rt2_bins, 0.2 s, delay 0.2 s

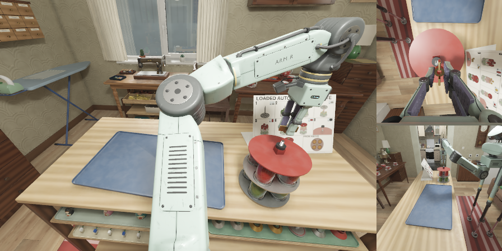R 648 -282 294, 0 0 -100, 100 -9 0, 19. Base. Camera 244 6 565, 82 6 -57, 7 -100 0

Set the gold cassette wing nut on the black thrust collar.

0 128 128 119 128 129 128 255 128 128 128
